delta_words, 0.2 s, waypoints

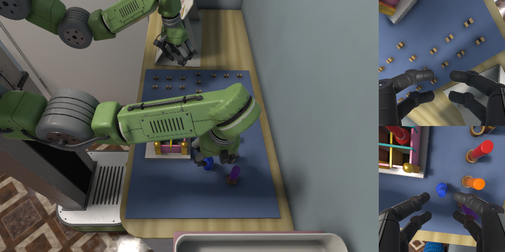R 78 564 280, -2 99 14, 99 0 16, 37, tips 18 -26 147, 18 27 146, -18 26 147, -18 -26 147. L -23 571 676, 14 99 0, -76 11 64, 21, tips 18 18 130, 18 -19 131, -18 -19 131, -18 19 131. Base. Camera 1570, 2 83 55, 100 -2 0

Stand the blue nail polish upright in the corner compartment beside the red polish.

R right 1 down 14 away 1 tipaway 0 close 8t500505500i500495500m500494500r500506500 L right 1 open 1t500500500i500500500m500500500r500500500 B500500500
